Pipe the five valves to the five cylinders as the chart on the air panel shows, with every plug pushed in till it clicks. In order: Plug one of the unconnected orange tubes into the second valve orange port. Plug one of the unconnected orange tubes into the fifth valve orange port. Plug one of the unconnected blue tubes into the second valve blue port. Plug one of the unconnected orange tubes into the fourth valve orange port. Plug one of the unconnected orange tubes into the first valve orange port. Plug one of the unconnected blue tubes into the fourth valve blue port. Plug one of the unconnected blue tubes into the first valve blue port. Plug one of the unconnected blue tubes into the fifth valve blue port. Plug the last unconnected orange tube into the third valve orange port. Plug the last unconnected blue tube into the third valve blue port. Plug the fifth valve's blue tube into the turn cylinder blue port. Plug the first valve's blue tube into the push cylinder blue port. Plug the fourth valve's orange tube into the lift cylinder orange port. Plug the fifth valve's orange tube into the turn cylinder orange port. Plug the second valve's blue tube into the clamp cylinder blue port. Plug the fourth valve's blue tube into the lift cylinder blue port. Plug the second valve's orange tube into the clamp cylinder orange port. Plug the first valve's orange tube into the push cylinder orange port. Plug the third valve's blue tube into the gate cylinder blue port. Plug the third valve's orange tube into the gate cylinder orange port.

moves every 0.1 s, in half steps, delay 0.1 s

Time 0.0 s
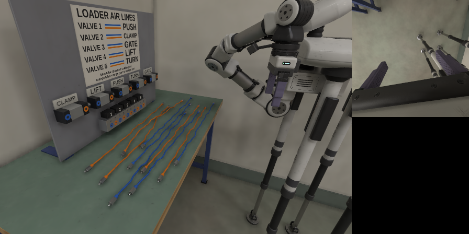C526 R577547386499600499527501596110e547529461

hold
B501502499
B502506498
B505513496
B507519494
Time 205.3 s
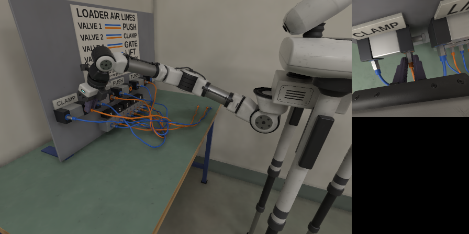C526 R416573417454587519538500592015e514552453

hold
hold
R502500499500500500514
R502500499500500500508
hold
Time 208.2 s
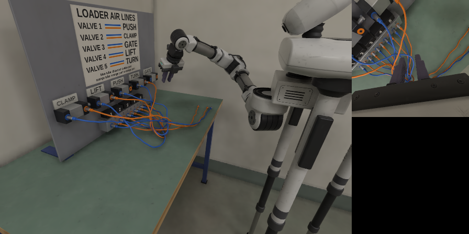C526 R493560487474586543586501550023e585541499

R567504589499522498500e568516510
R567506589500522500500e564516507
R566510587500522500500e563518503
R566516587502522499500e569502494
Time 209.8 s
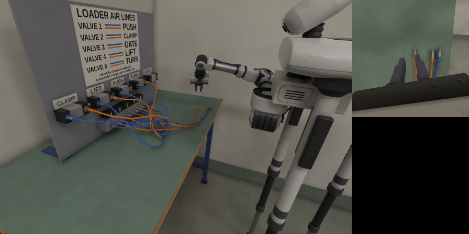C526 R541596548506587549599500487023e624562500

R510556509502518499500
R505534502500512500500
R503516501
R500502500
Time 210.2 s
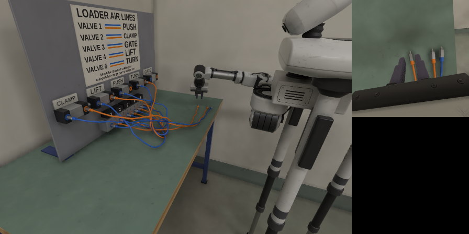C526 R543607550512587549597500476023e623566501

hold
hold
hold
R499514503
R497532503
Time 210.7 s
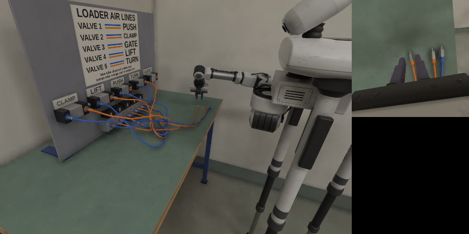C526 R543607550512587549597500476023e623566501

R497544503
R497548503e499518503
R499546503
R500542500
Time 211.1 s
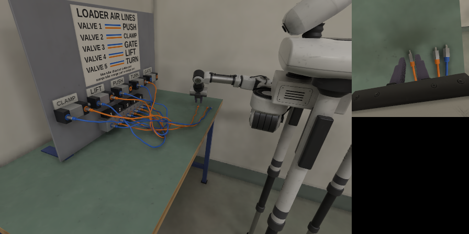C526 R543616551512587549597500476023e623571502

R500532500
R500522500
R500512500
hold
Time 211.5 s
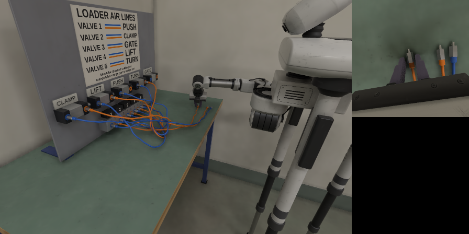C526 R543622551512587549597501476022e623573502

hold
R500506500499500498478
hold
hold
hold
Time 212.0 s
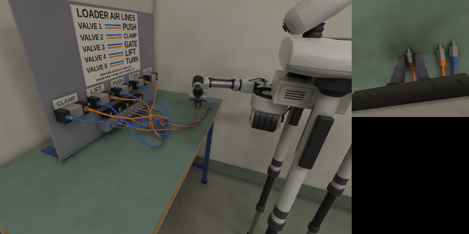C526 R542622551512586549597500476016e623573502

hold
hold
R502496499
R497476497
R489450494500496500500e497470499
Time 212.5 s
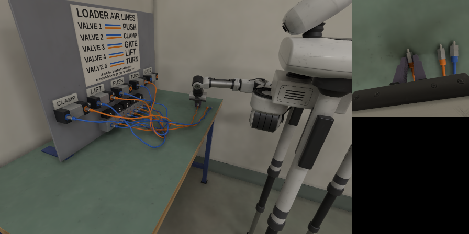C526 R542621551512587549597500476015e622573502

R482432488500488500500e495460498
R476418484500478500500e500460496
R467408479498470501500e496460495
R461402475498466501500e491456495
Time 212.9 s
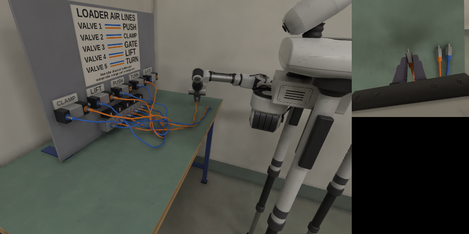C526 R538606548506587550599500487015e622564502

R456402473500466500500e488460497
R452406470500466500500e481460497
R450408469500466500500e477460497
R448410466500466500500e472460497
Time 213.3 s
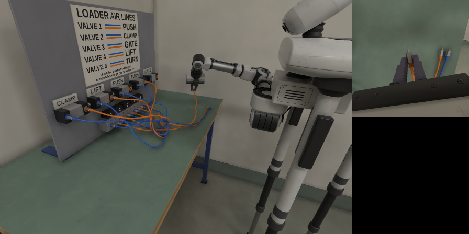C526 R528586542494587549599500512015e618555501

R444414461501466502500
R437422455501466502500
R430432450500466500500
R423444444500466500500e445470500
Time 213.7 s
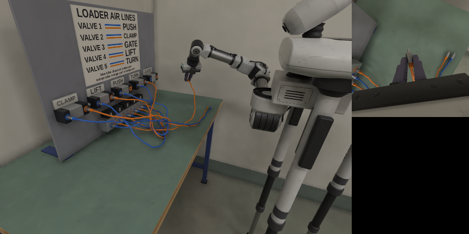C526 R516568533481586547593500537015e609549501

R418456437500466500500
R417468434500466500500
R416478432500466500500e437492501
R413486431498464501500e438492498
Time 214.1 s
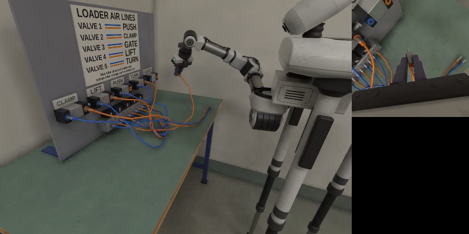C526 R499560520471587541581500559015e596545501

R413494429498464501500e436496497
R413500429501466502500e434502498
R414504428501466502500e430506495
R414508428500466500500e430508493
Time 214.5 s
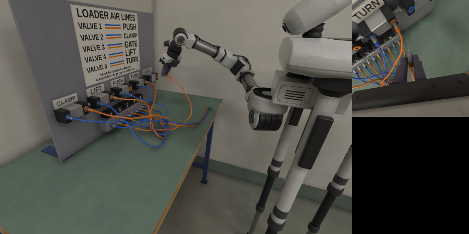C526 R480558505462587532564500577015e582545500

R414514428500466500500e428510490
R416520432498468501500e432512488
R421532438498472501500e436520488
R430542454501482502500e446522491
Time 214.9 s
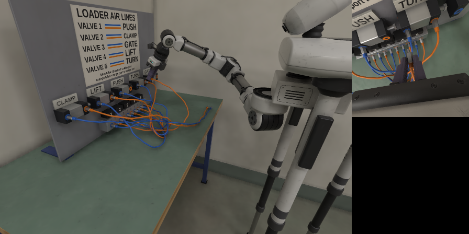C526 R462562490455587521543500590015e567547498

R444548472501492502500e457520492
R460544487
R473536499
R486524502
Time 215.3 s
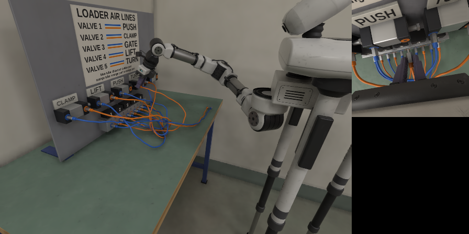C526 R451571485454587519538500593015e559551497

hold
hold
R500498500
hold
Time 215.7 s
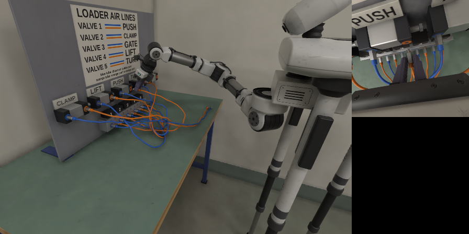C526 R450573486454587519538500592015e559552497

R496500502
R489500505
R485500505
R485500505
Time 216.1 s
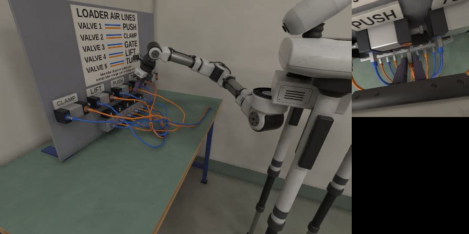C526 R448573486454587519538500593015e557552496

R487500506
R489500505
R487502506
R485502506
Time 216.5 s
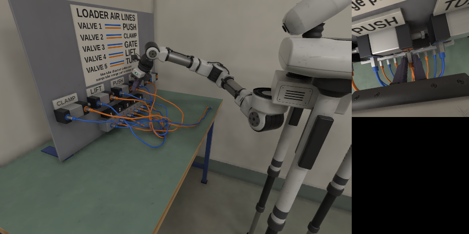C526 R446573487454587519538500592015e555553495

R485502506
R482504508
R483504507
R487504506
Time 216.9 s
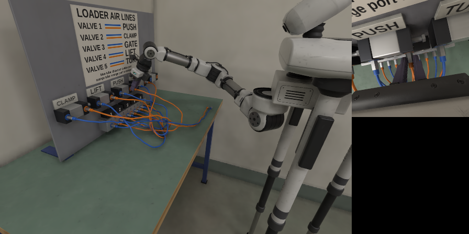C526 R444573488455587518538500592015e553553494

hold
hold
R494502502
R502502499
hold
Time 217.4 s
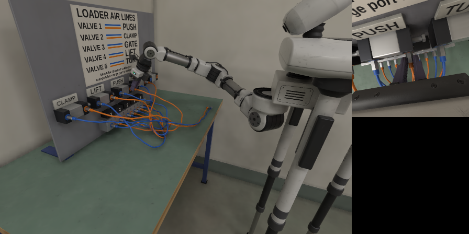C526 R444573488454587519538500592015e554553495

R502500499
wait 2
R502500499500500500514
R502500499500500500508
hold
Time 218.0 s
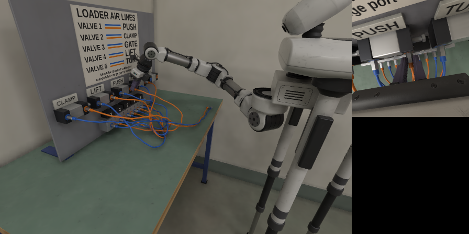C526 R445573488453586519538500592017e554553495

hold
R504492500
R509478500e506482498
R524462500e515474500
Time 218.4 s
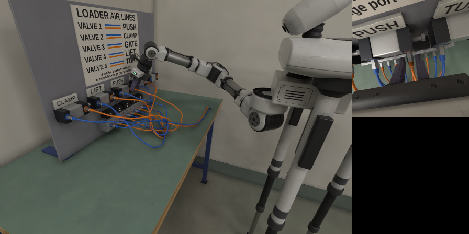C526 R446572488453586519538500592023e555552495

R544454501e533472505
R568456501500504500500
R590464507500512500500
R601476513499522498500
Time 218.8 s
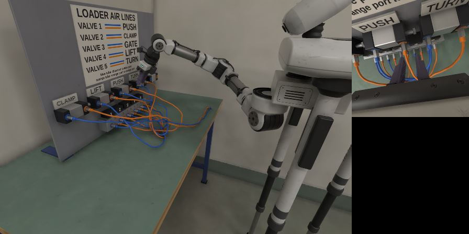C526 R459563488454586521542500591023e566547498

R606486518499528498500e583484516
R606492524499532498500e586484513
R606494533499532498500e586488508
R603496541499534498500e586494507
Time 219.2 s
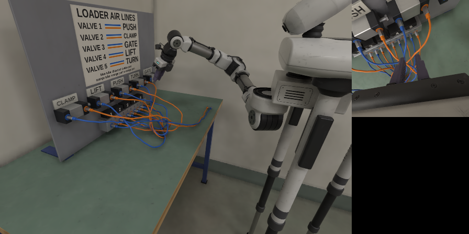C526 R481560493460586530560500580023e584544501

R601498548499534498500e584498503
R600498550500534500500e582500499
R598500556499532498500e582504497
R595500559499532498500e576504493
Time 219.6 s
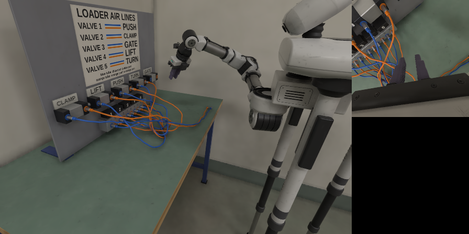C526 R502560503468586539577500563023e601545501

R593500560499532498500e574504490
R592500562500534500500e571504487
R591500563500534500500
R591506563499532498500
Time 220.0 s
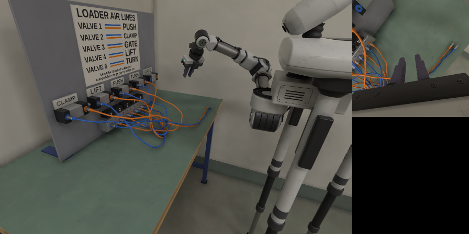C526 R522560516478587545590501543023e617546498

R591512563499532498500
R588522562502534499500e562514482
R584534559502534499500e557516482
R580546555500532500500e558504473
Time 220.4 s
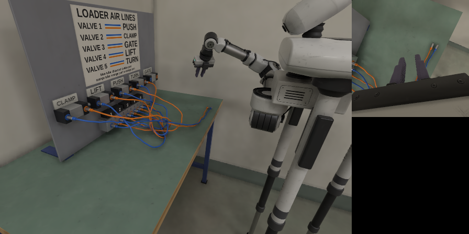C526 R541564529490586549598500520023e629550495

R574560551499532498500e556496469
R569570544501532497500e544504476
R559582536500532500500e535526489
R549592529500532500500e524532496
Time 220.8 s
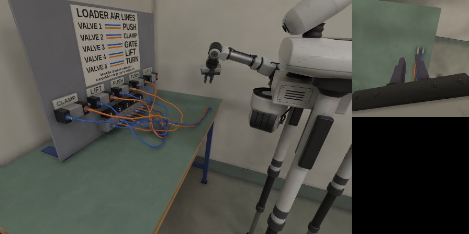C526 R555579538501587550600500497023e639552490

R541596524500532500500e516536502
R533594516500532500500e507534506
R526586510500532500500
R518572507502530499500
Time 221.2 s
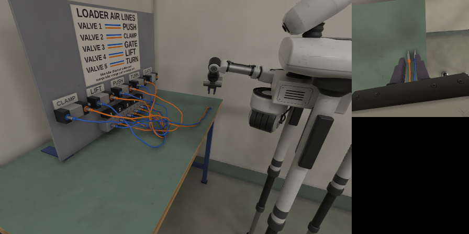C526 R563599542513587548596500473023e641559491

R512554503502526499500
R507534501499518498500
R502514499
R500504500
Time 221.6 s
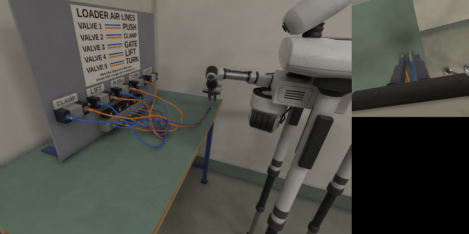C526 R565607543520587546592500460023e639562493

hold
hold
R505510517e502502499
R510520533e500504500
R515532544500502500500
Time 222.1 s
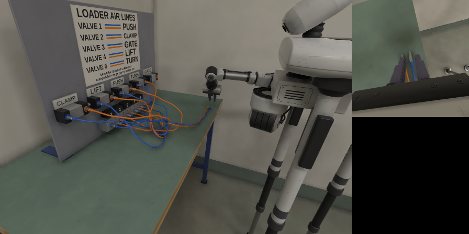C526 R565608545520587546592500461023e640563493

R515540544
R512546532
R507548517501502502500
R502542506
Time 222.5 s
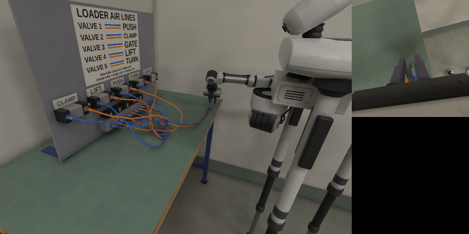C526 R568617553520587545591500460023e640569494

R501530502e500506500
R500516500e498500501
hold
hold
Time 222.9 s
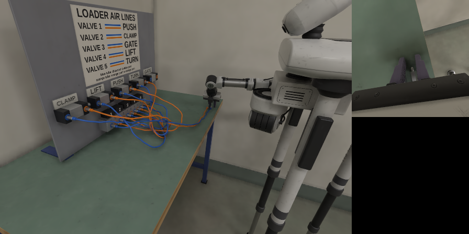C526 R568622553520587546591500459023e640570494

hold
R498502496
R497500493
R493500483
R489500474
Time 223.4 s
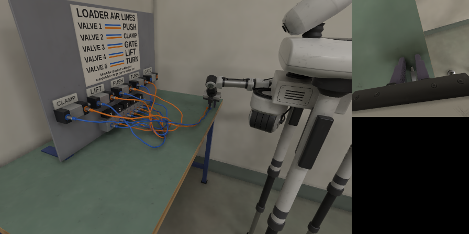C526 R568622552520587546591501459023e640570494

R487498471
R487498471
R488500472
R490502476
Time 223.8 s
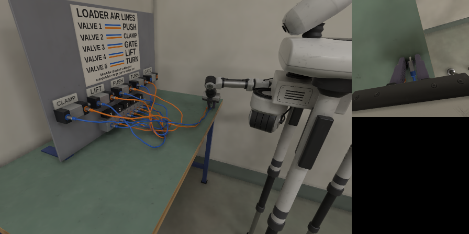C526 R565622546520587546591501459023e639570494

R494502485
R496502491
hold
hold
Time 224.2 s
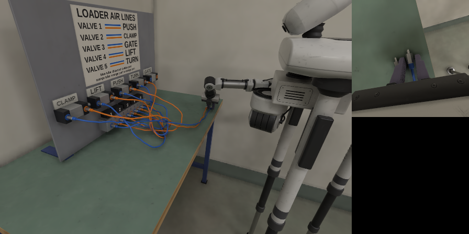C526 R564622544520587546591501459023e639571494

hold
R500502500499500498478
hold
R500502500500500500500
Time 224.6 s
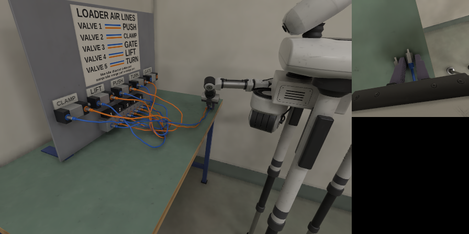C526 R564622543521587546591500459019e639570494

R500502500e502496499
Re502496499
hold
R498496501
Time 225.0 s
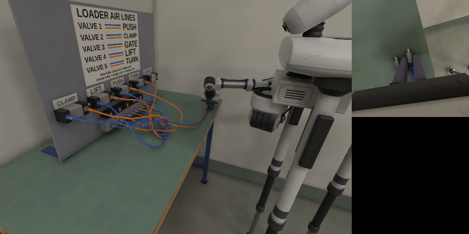C526 R564622543520587546591500459015e639570494

R498480501
R492458501500496500500
R485440500500486500500e498468496
R477428501500476500500e499460494
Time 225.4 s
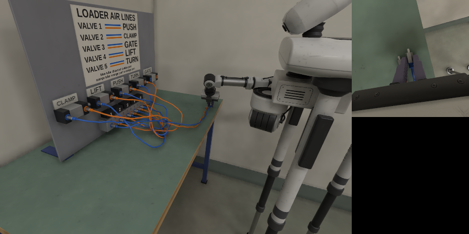C526 R562614543518587546593500463015e638566494

R472418501500468500500e503464492
R466412502500464500500e499466494
R461410500500462500500e494466496
R458410499500462500500e490468498
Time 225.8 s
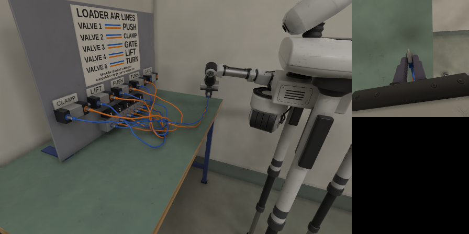C526 R555596543506587550599500487015e638558493

R456412499500462500500e487470499
R454416498500460500500e481472502
R449418498500460500500e476476506
R442420497501462502500e469478509
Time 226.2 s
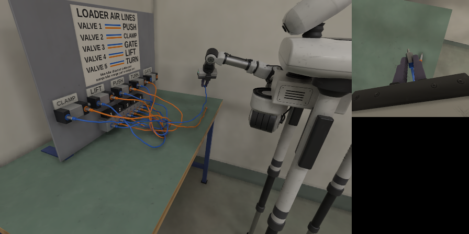C526 R545578543492587549599499516015e634552494

R435426495499462503500e460480513
R428434494500462500500e452480514
R421444493500462500500e443484518
R414456492500462500500e438488518
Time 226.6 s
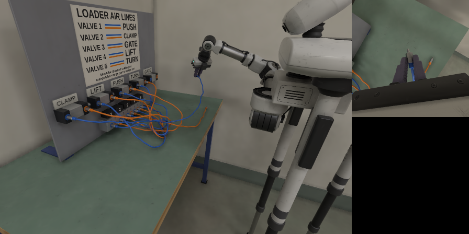C526 R530564542479587545590500543015e623548497

R406466490501460502500e434492518
R404478489501460502500e430500519
R402488490501462502500e427504518
R400498491500462500500e426504515
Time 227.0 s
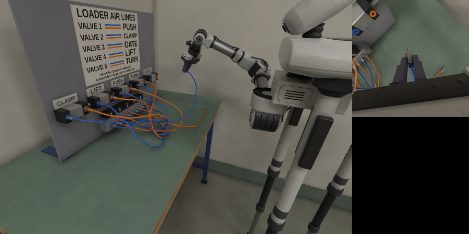C526 R510558540467587537574500567015e609548501

R401502488500462500500
R401506488501462502500
R403512487501462502500
R408522488500464500500
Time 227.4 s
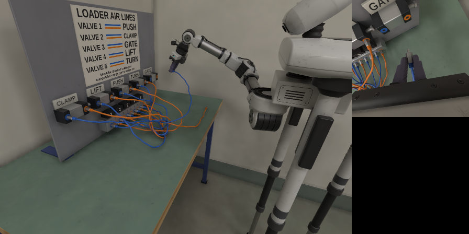C526 R489559538458587526553500585015e592550503

R416536486500468500500e435520502
R431544491501478502500e451518502
R451548497
R466544502
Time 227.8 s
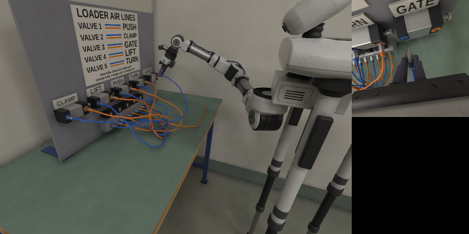C526 R474568536454587519538500592015e580555504

R476534504500500500500
R486522502
R494510501
hold
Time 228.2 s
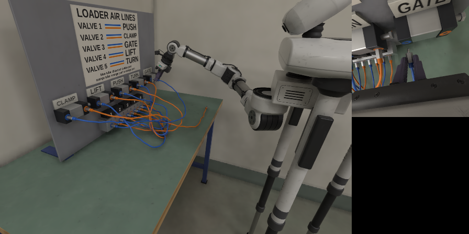C526 R471573537454587519538500592015e578558504

hold
R493500503
R487500506
R485500506
R487500506
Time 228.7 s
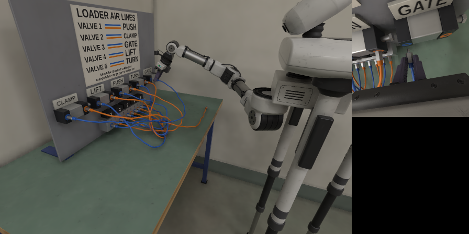C526 R469573537454587519538500592015e575558503

R489500505
R487500506
R487502506
R485502506
